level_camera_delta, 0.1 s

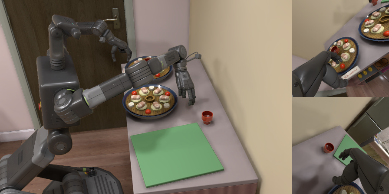R 154 959 1322, -1 100 0, 29 0 -96, 67, tips 15 8 124, 24 88 126, 6 90 125, -10 40 65, -22 39 59. L -189 945 1715, 0 100 0, -100 0 -5, 62, tips 15 -8 124, 24 -85 126, 6 -86 126, -10 -40 66, -22 -39 60. Base. Camera 1063, -3 58 81, 100 5 0

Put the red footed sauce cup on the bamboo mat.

R539502471500484499488t501504500i500497500m500496500r500500499l501500499 L500500500500500500501t500501500i500500500m500500500r500500500l500500500 B500500500
